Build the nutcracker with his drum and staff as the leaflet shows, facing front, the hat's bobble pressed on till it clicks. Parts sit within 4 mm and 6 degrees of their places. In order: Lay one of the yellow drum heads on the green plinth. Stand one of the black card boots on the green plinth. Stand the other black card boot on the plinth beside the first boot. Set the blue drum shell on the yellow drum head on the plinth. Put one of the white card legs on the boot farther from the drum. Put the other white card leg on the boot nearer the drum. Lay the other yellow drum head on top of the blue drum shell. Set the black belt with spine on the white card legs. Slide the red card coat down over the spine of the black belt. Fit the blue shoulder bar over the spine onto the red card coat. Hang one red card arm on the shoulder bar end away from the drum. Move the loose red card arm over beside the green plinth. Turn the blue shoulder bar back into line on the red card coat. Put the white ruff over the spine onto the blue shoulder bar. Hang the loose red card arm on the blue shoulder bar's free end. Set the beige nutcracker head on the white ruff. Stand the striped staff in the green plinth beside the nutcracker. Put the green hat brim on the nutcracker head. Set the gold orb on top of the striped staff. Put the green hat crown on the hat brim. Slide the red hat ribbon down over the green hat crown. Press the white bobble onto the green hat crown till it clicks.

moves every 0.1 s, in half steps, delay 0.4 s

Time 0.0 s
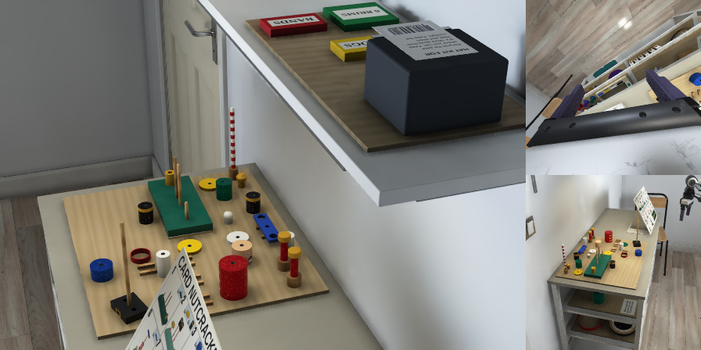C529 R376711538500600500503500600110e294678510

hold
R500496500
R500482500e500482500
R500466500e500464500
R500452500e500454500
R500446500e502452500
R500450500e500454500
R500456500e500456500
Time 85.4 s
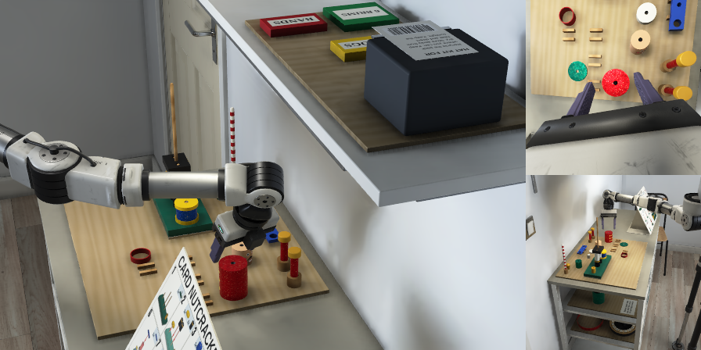C529 R486737601472587541583500556070e412683583

R500512500
R500504500
R500500500500500500483
hold
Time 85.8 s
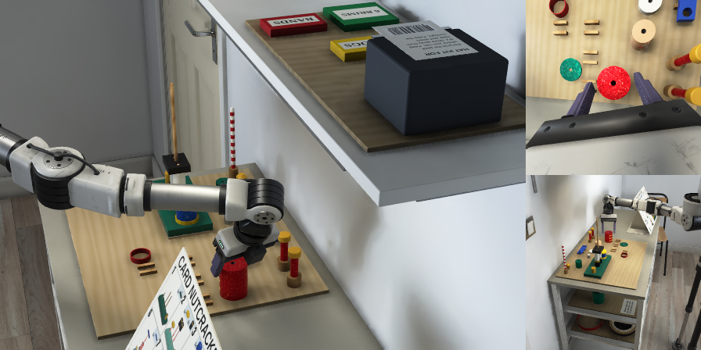C529 R486746601471587541583501556070e413687585

hold
hold
hold
hold
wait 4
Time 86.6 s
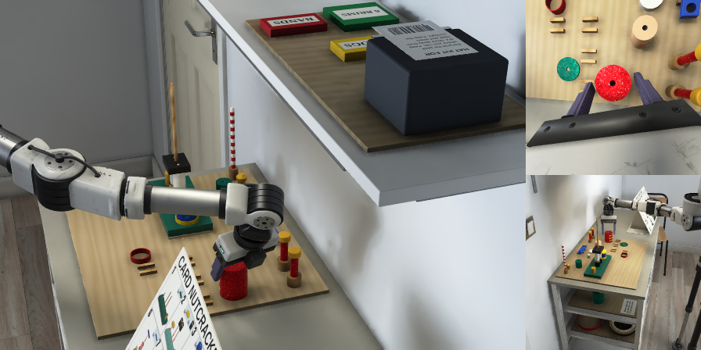C529 R486747601472587541583500556070e413688585

R498486504500500500497
R493474510
R489468517500502500500
R484468523500508500500
R482468529500520500500
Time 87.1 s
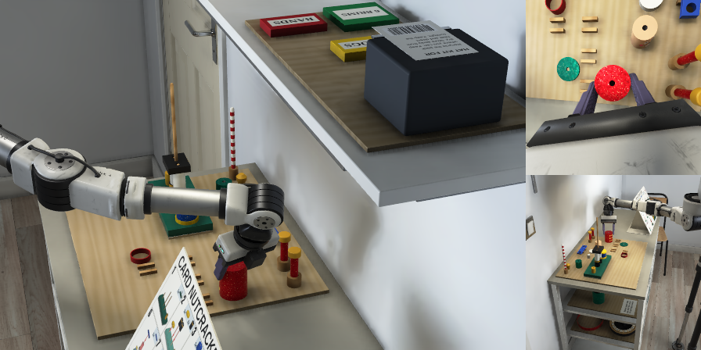C529 R486747601471587541583501556055e413687584

R482466533502530500500
R480464535502534500500
R479462537502536500500
R479462537500538500500
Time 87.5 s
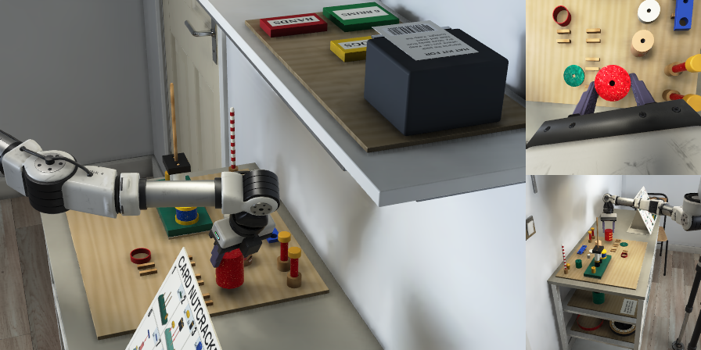C529 R484741605473587541584501554055e409686579

R479462537500538500500
R481462537502538500500
R482464535502538500500
R480464535502538500500
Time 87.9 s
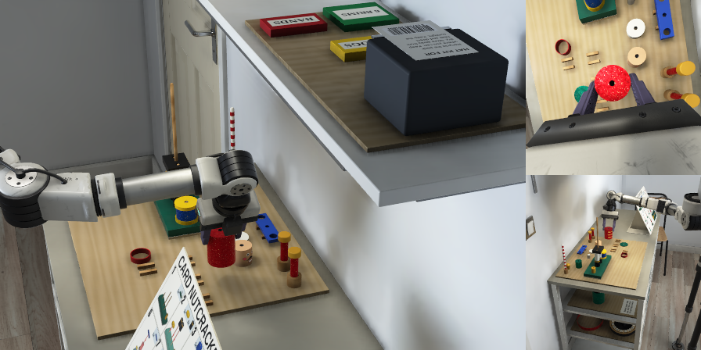C529 R479733612484587547595500532055e400687569

R480462535502538502500
R480462535500538502500
R480462533500538500500
R480462535502536500500
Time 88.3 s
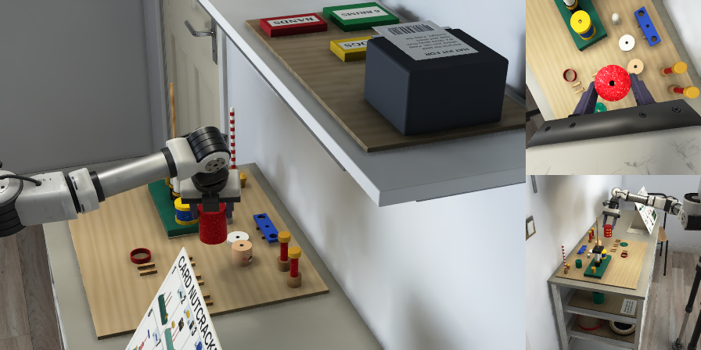C529 R475725620499587550600500504055e391687562

R482462533502536500500
R482462533500538500500
R480462533500538500500
R478462533500538500500
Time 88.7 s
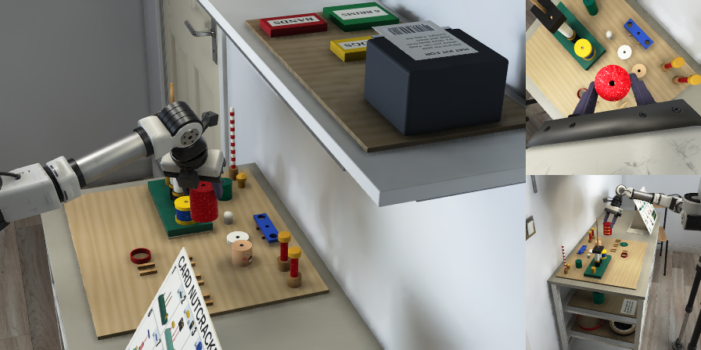C529 R470715629514587548596500472055e383683557

R480462533502538500500
R480462533502538500500
R478462533500538502500
R478462533500536502500
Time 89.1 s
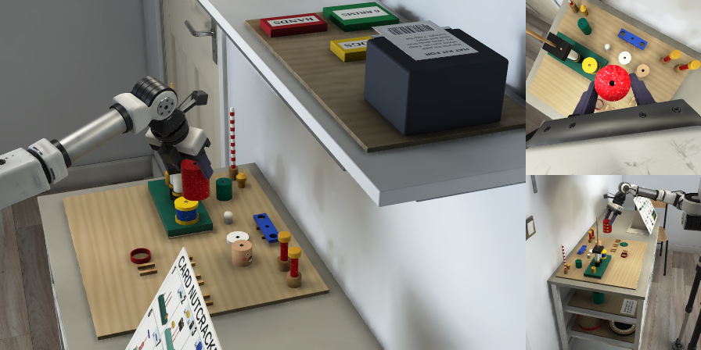C529 R466708635526586543586500449055e381677555

R478462531500536500500
R478462531502538500500
R478460533502538500500
R478462533500538500500
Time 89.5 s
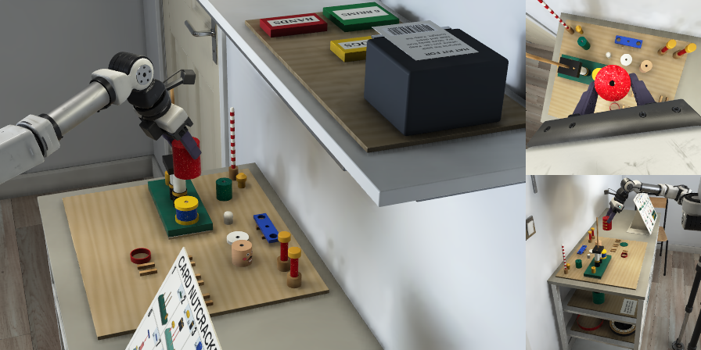C529 R460699643538586533566500425055e382665555

R478462531500538500500
R478462531500538500500
R476462532500538500500
R476462532500538500500e535456544
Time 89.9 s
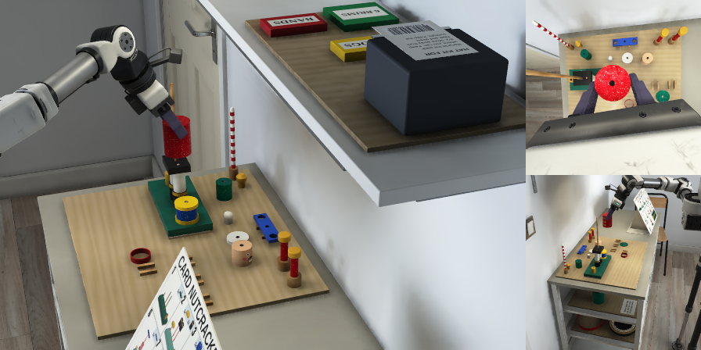C529 R455691649546586522542500409055e385652560

R476462530502538500500e543476547
R476462530502538502500e549486549
R474462530500538502500e544476555
R474462530500538500500e530458558
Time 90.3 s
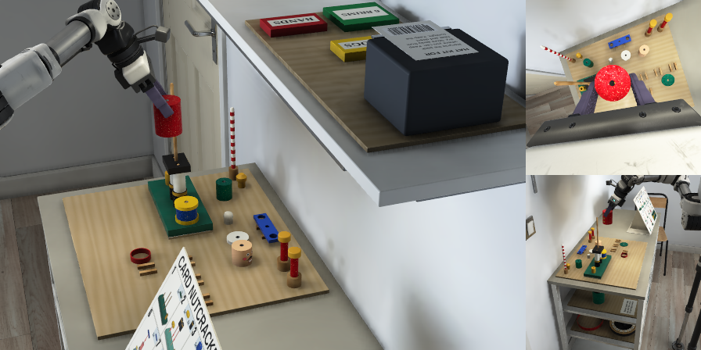C529 R451683655550586509518500402055e389642566

R474462530500538500500
R474462530500536500500
R476464528500534500500e520464557
R480474523500526500500e525488544
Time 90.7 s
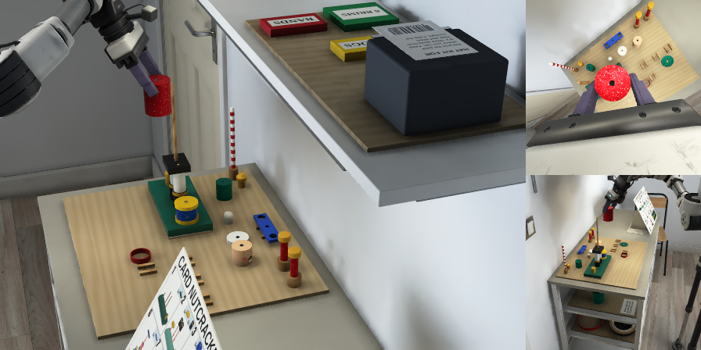C529 R445675662550587495489501401055e399637577

R487486515500516500500e520500529
R496494506500508500500e511502515
hold
hold
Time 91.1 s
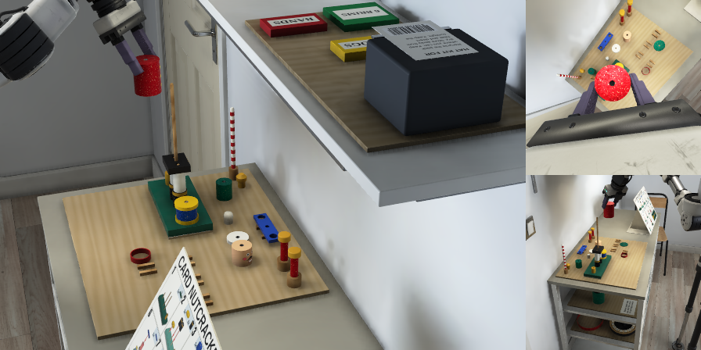C529 R439666669547586481461501408055e404626591

R500500500
hold
hold
R513500509
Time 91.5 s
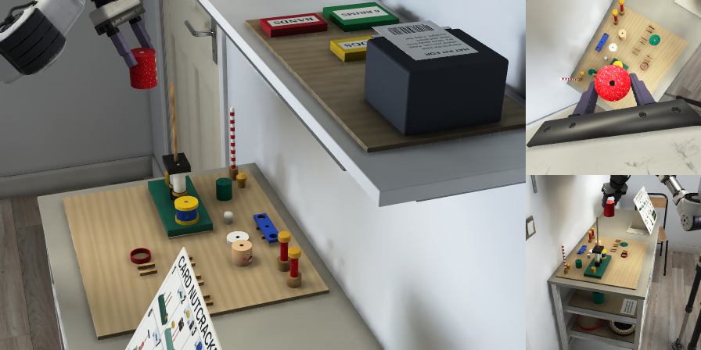C529 R438665670545586478456501410055e405626593

R527502518
R542504527
R550504531
R546504529
R537506523
R521510513
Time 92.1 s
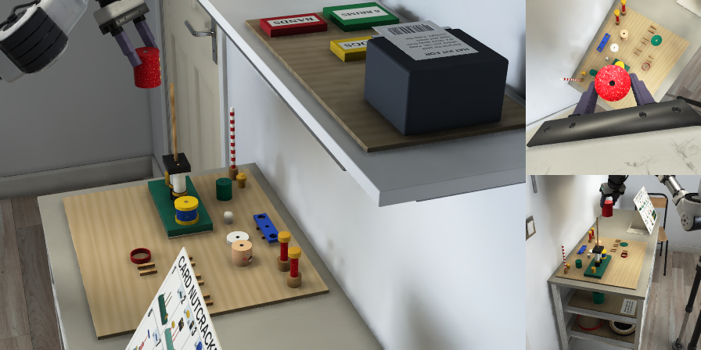C529 R442665673545586478456501410055e407626597

R508514505
R500514500
R500512500
R500508500
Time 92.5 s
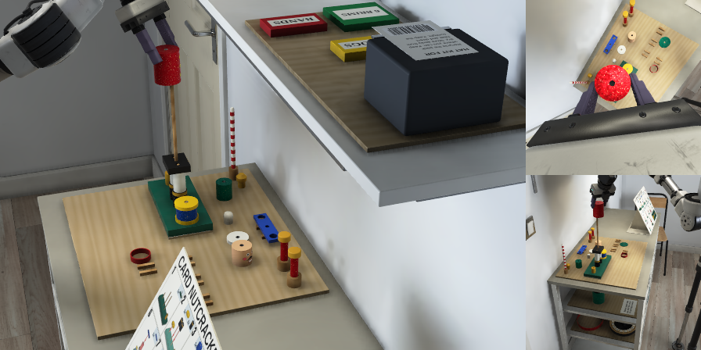C529 R450666678545587478456501410055e410627602

hold
hold
hold
R500516500
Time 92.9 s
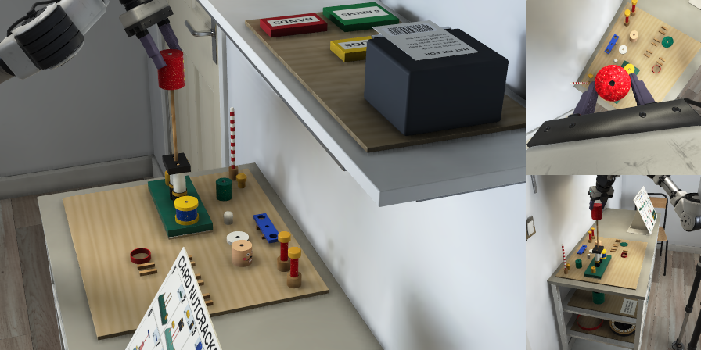C529 R451669679545586478456501410055e411628602

R500536500
R500560500
R500578500e518536497
R500586500
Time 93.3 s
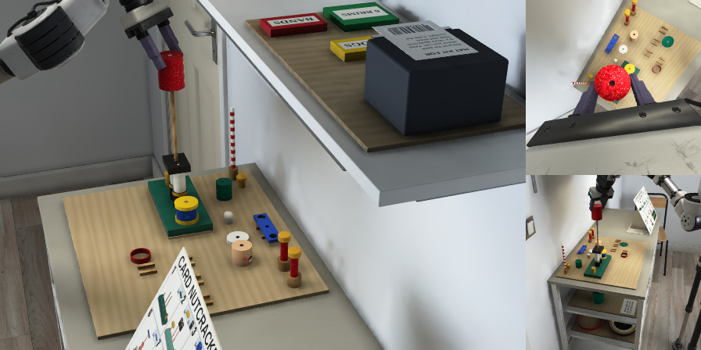C529 R451670679545586479456501410055e411628602

R500588500
R500588500
R498588500
R498584500
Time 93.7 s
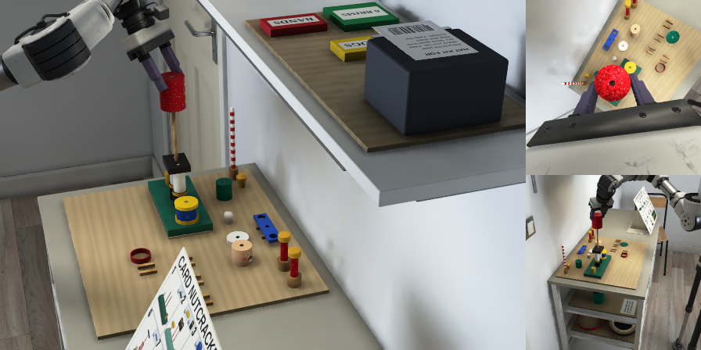C529 R451684679545586478456501410055e414633602

R500576502
R500554500
R500532500
R500514500
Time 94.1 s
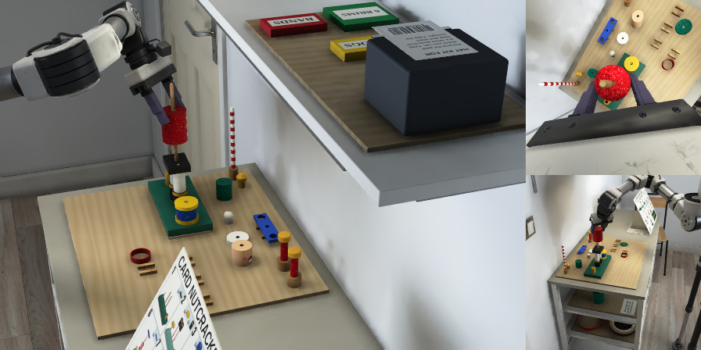C529 R451703679545586479456501410055e417641601

hold
hold
hold
R500498500500500500514
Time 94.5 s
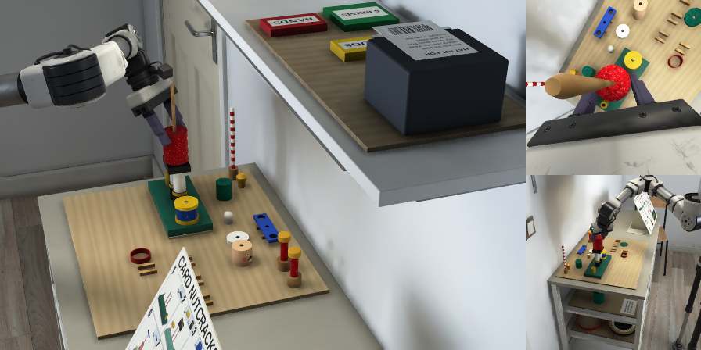C529 R451714679545587479456501410055e420647602

hold
hold
hold
hold
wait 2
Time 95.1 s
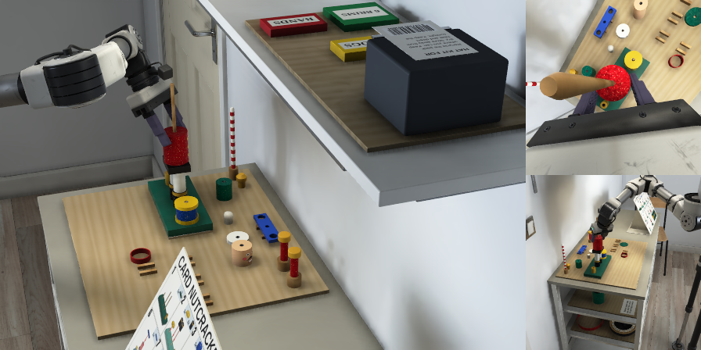C529 R451714679545587479456501410069e420647602

hold
R500486498
R504466496
R512442495
R523426490500500502475
R539428483
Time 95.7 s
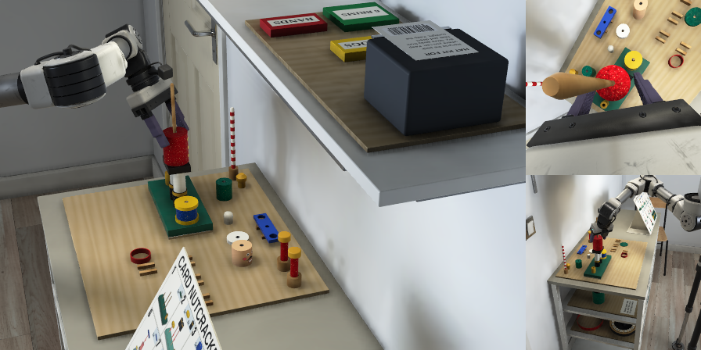C529 R451714679545587479456501410069e420647602

R550440475
R544460477
R535476482500502498500
R544478477498510496500
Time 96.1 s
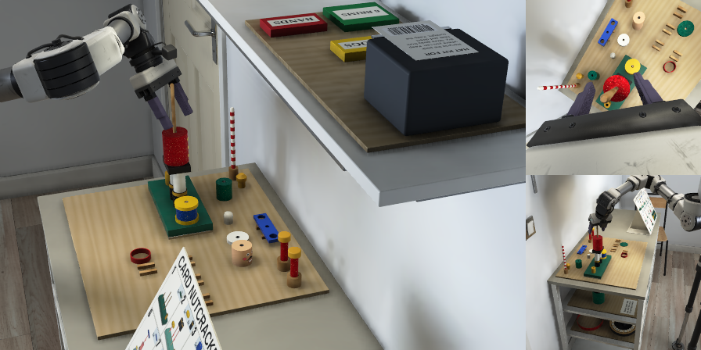C529 R455700677545587479456501410069e417642601

R556476470498518496500
R554486474498520498500
R543500481498516498500
R537518486496514496500
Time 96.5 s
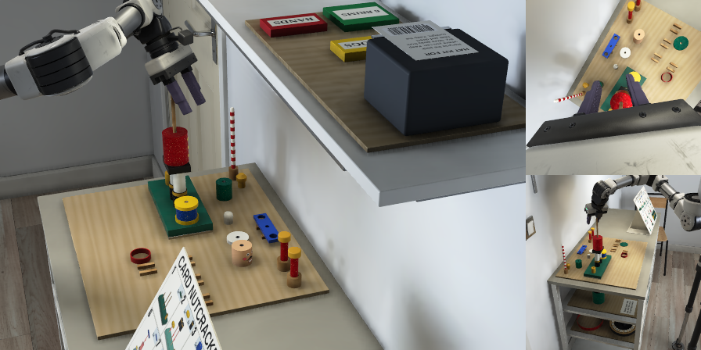C529 R464692673545587478455501411044e415639598

R537534486496518496500
R541560483496526496500
R544582479496530496500
R542594479494532496500
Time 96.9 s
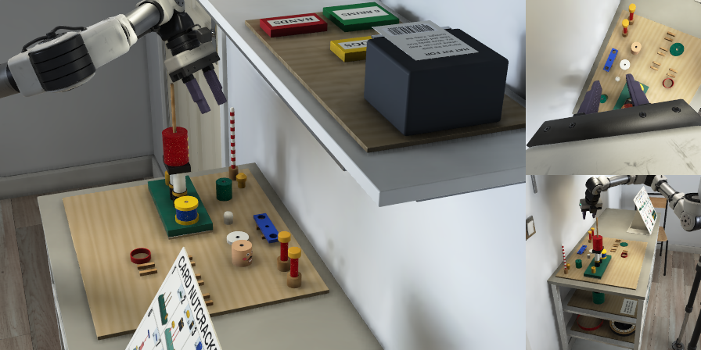C529 R475691668543586471443500418044e416638600

R539596481494534494500
R539596481494534494500
R539596481494534496500
R537596482494534498500
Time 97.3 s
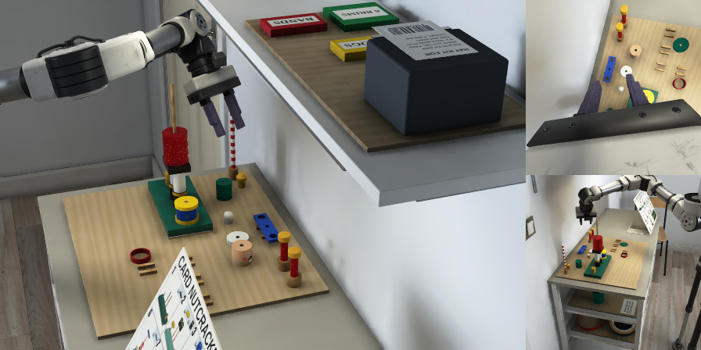C529 R485708663537583458426500433044e422647608

R537596482494532498500
R537594484496524498500
R535586486498514498500
R527564490498506498500
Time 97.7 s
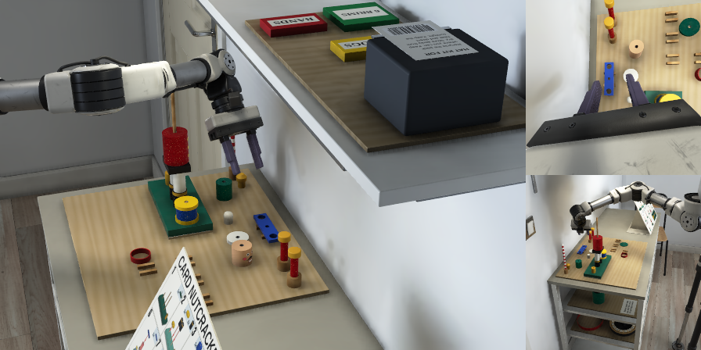C529 R493726660529580447412500452044e426657615

R518542493
R510520497
hold
hold
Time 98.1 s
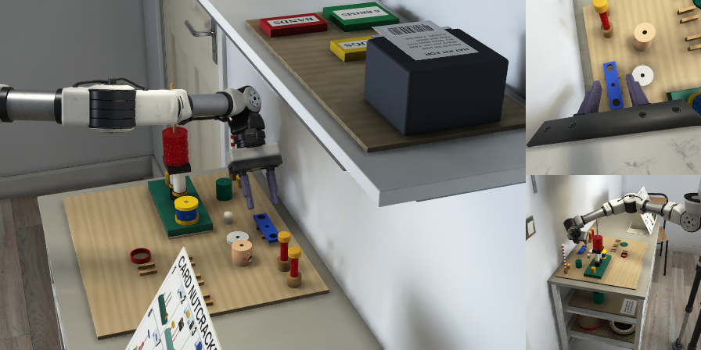C529 R501746656520578441406499467044e429672627

hold
hold
R500512500
R500526500
R500532500
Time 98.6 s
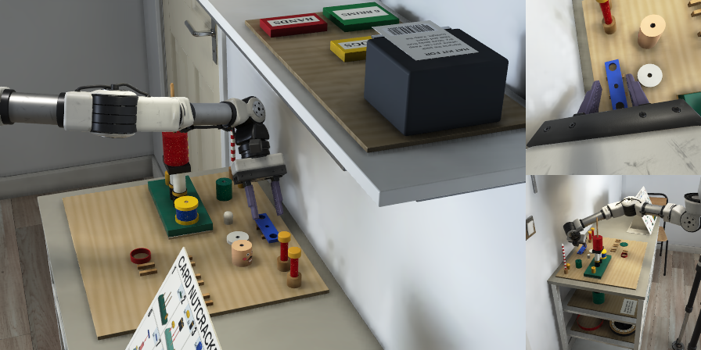C529 R502749656521578441406500466044e429676629

R500528500
R500518500
hold
hold
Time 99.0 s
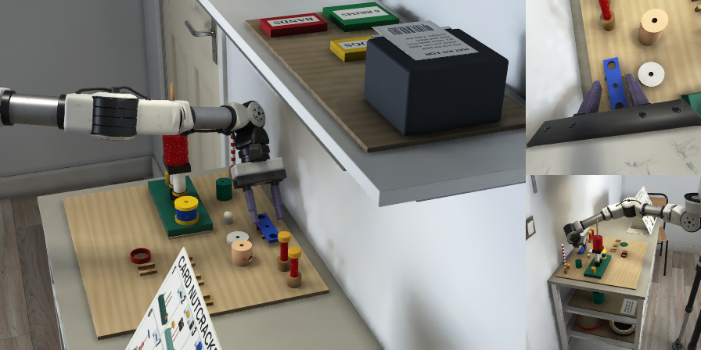C529 R502754656521578441406500466044e429678630

R500498500500500500483
hold
hold
hold
hold
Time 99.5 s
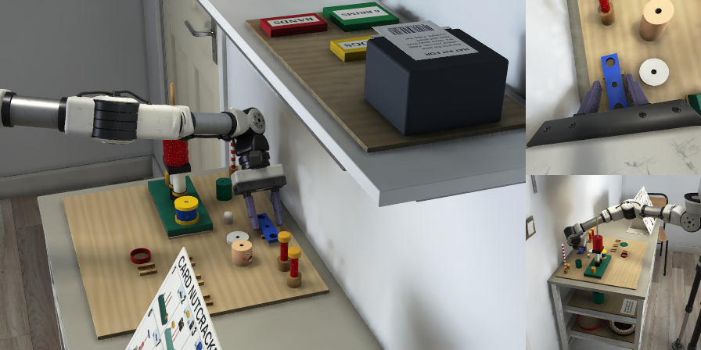C529 R502756656521578441406500466044e429679631

hold
R500500500500500500497
hold
R500500500500500500497
R500500500500500500497
R500500500500500500497
R498498500500500500497
R498484502500500500497
R496466502500500500497
R488442503500500500497
R482422507500500500497
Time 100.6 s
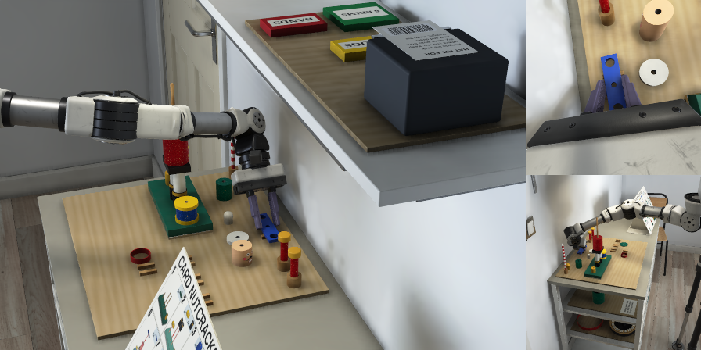C529 R502756656521578441406500466030e429679630

R477408508500500500497
R479408509500500500497
R483432507500496500497
R492460505500488502497
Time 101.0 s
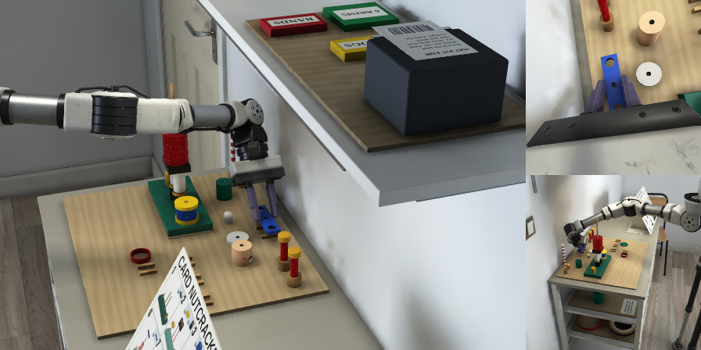C529 R501749656521578441406500466030e429675628

R496474504500478502500
R500478504500470500500e492484465
R500478504500464500500e491482461
R500478504500462500500
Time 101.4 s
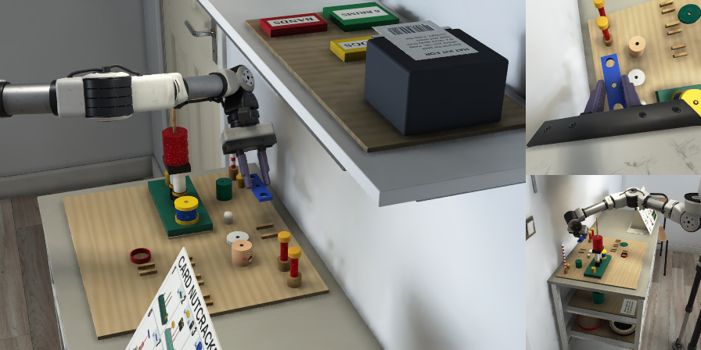C529 R496730658523578442407500464030e428662622

R502476506500462500500
R500476506502464500500
R500476506502464500500
R500478506500462500500
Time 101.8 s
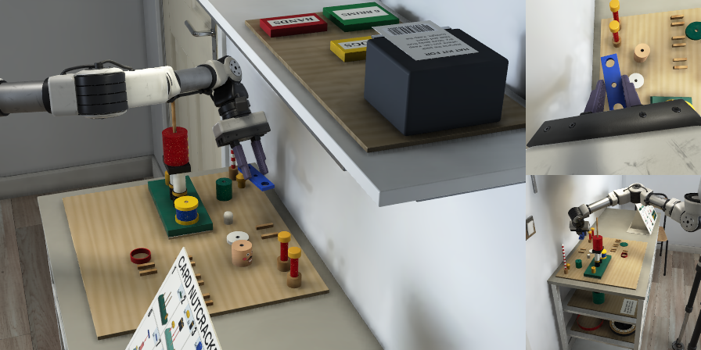C529 R496725659534578447416500446030e427659617

R497478508500462500500
R497476508500462500500
R498476506500462500500
R498478506500464500500
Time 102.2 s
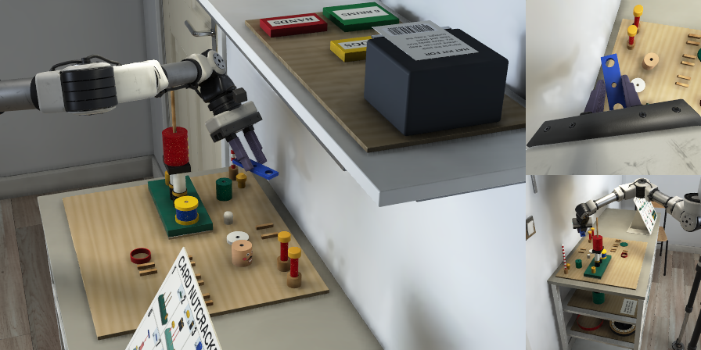C529 R496719660549578461437500422030e422652606

R497478508500464500500
R497478510500462502500
R495476508500462502500
R495476508500462500500
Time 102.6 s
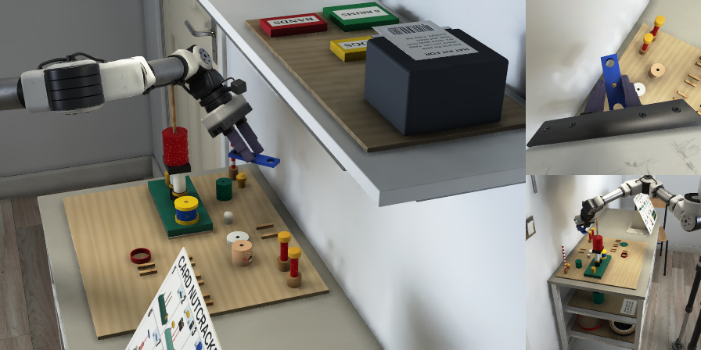C529 R495714662558578476462500408030e418649597

R495476508502462500500
R495476508502462500500
R495478508500464500500
R493478508500464500500
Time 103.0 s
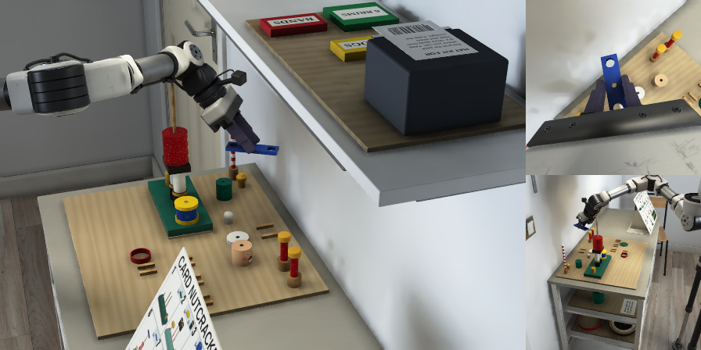C529 R494709663562578493489499401030e413646589

R493476510500462500500
R493476508500462500500
R493476508502462500500
R491478507502462500500
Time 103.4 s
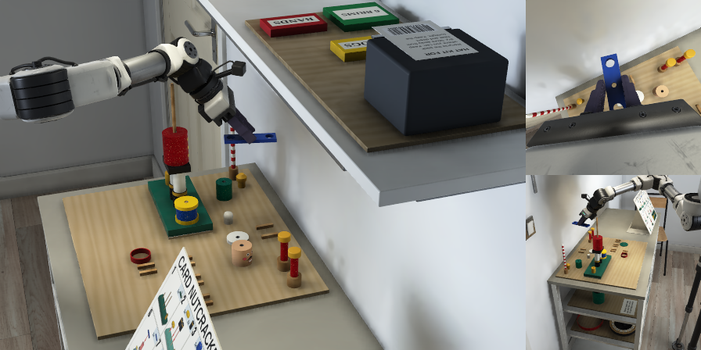C529 R493704665561578511517500402030e408646583

R491478507500462500500
R491478507500462500500
R491476507500462500500
R490476505500462500500
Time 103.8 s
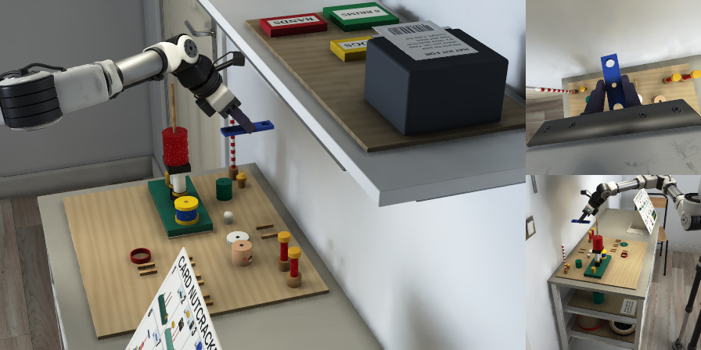C529 R492699667557578526541500409030e405647578

R487478507500462500500
R489478507500462500500
R487478509500462500500
R485478509500462500500
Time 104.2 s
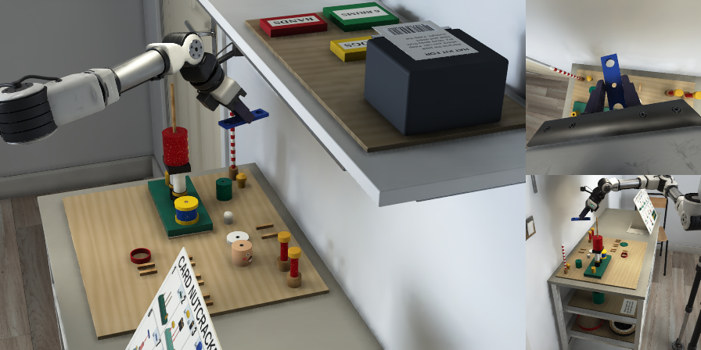C529 R490694668547578541565500424030e404652575

R483480507500462500500
R483480507500462500500
R483480507500462500500
R482480507500462500500
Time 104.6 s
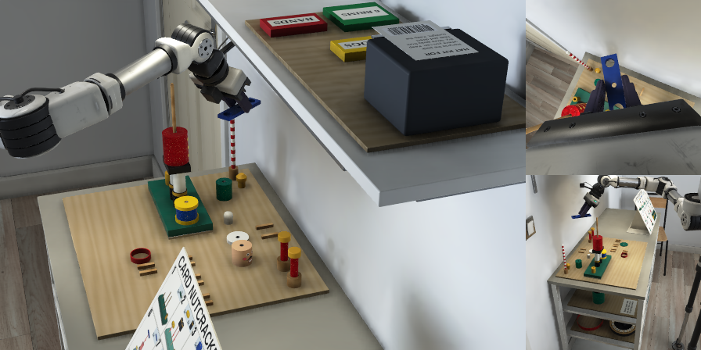C529 R487689670534578553584500446030e405657575

R480482507500462500500
R477484508500462500500
R475484508500462500500
R475484508500464500500
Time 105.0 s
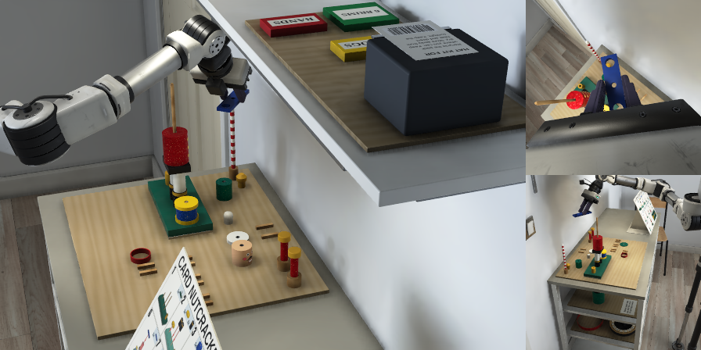C529 R483684671515578561597500475030e409662578

R476486506500464500500
R476490506500464500500
R478492506500468500500
R478494506500474500500
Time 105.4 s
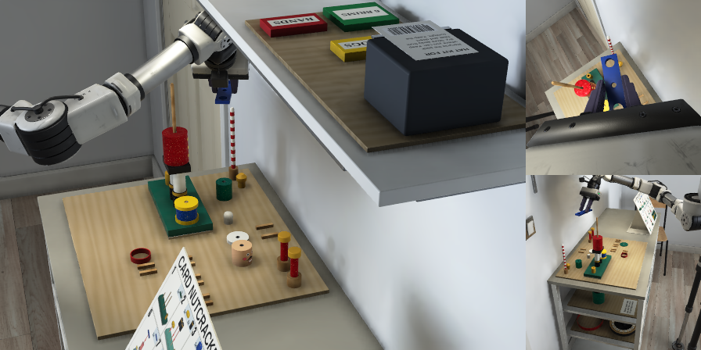C529 R478680673498578563600500504030e413663583

R463492512500484502497
R451490517500494502497
R451492517498500500497
R461496515500500500497
